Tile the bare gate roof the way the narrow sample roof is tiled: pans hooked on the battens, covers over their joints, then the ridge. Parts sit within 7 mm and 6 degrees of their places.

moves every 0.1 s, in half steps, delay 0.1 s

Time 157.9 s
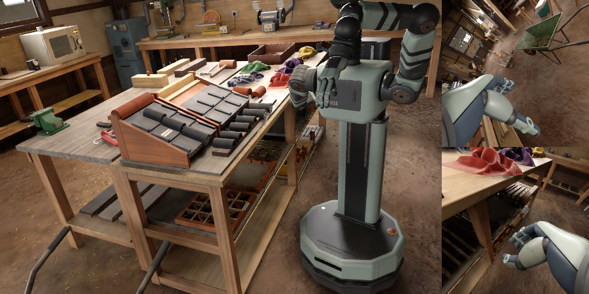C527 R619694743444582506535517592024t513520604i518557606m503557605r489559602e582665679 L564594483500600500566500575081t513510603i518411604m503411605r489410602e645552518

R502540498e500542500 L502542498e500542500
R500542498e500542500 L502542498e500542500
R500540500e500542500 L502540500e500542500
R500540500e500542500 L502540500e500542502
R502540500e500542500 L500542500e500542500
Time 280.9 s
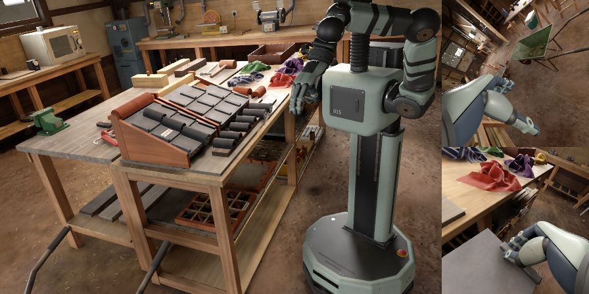C527 R618670737449586499533520592006t514525604i518545606m504544605r488540602e594654664 L544588466500600500578500563081t513510603i518411604m503411605r489410602e629551489

R500464498e502462498 L500468498e502460494
R502472498e504468496 L500476496e502466494
R502480498t504540477m500493496r503491496e502480498 L500484496e500478498
Re502492500 L502492498e500492500
R500494498
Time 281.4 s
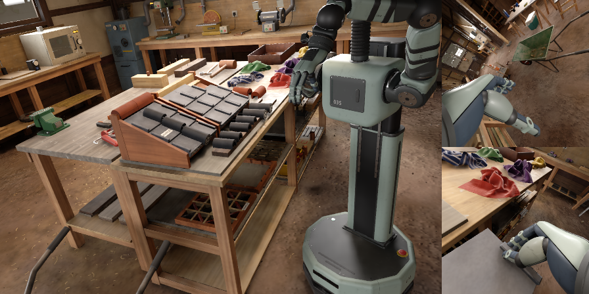C527 R618664737449586499533520592006t514525604i518545606m503544605r488540602e594645663 L544581466500600500578500563081t513510603i518411604m503411605r489410602e629542488

hold
hold
R502494496
hold
R496492500498502502500
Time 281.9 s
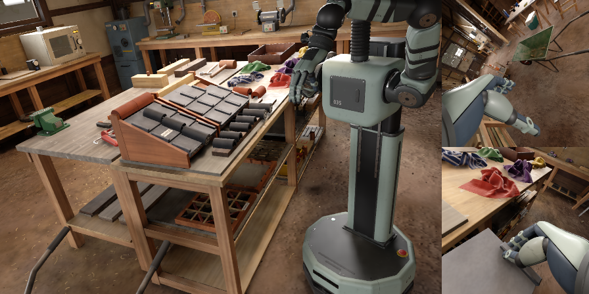C527 R618663737449586499533520592006t514525604i517545606m503543605r489540602e594645663 L544581466500600500578500563081t513510603i518411604m503411605r489410602e629542488

R486486506498506504500
R464476513498510508500t503540477i498476487m501494497
R437466520498514510500
R415458524498516512500
R405456521500514512500
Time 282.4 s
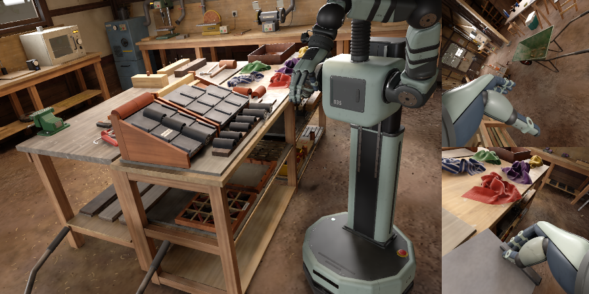C527 R608658741445584503539523589006t514525604i518545606m504544605r488540603e589645664 L544581466500600500578500563081t513510603i518411604m503411605r489410602e629542488

R399456517500512512500
R396456513500512512500
R396458509500510512500 L502500496
R396460507500508510500
R396462503502506508500
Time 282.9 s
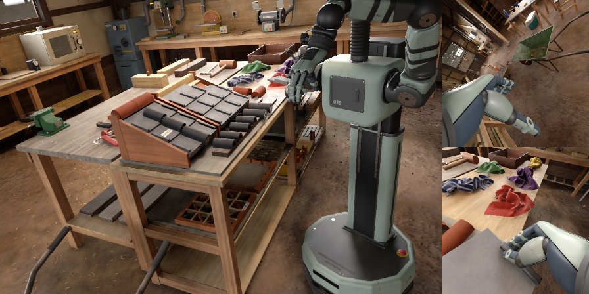C527 R580648745438578509547527584006t514525604i518545606m504544605r488540603e574645665 L544581466500600500578500563081t513510603i518411604m503411605r489410602e629542488

R394464501502504508500
R394466499502502508500
R394466497504502506500
R394466495504500506500r503490494
R394468495504500506500
